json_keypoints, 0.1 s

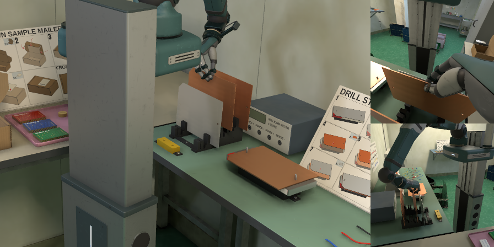R 455 145 223, -13 -53 -84, -98 17 4, 0, tips 15 43 124, 22 53 125, 4 54 125. Base. Camera -1028 -1142 849, 67 63 -38, 70 -72 5
{"arm": {"points": [470.6, 209.2, 323.8, 465.1, 143.5, 223.0, 445.4, 146.9, 223.8], "thumb": [15.2, 42.5, 123.9], "index": [22.2, 52.7, 124.8], "middle": [4.3, 53.6, 125.1]}, "base": [0.0, 0.0, 0.000]}

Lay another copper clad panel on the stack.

{"arm": {"points": [459.0, 180.7, 366.9, 458.1, 121.0, 262.3, 438.4, 124.7, 262.3], "thumb": [18.9, 70.8, 109.6], "index": [19.2, 34.5, 115.9], "middle": [4.8, 43.7, 120.2]}, "base": [-0.1, 0.0, 0.000]}
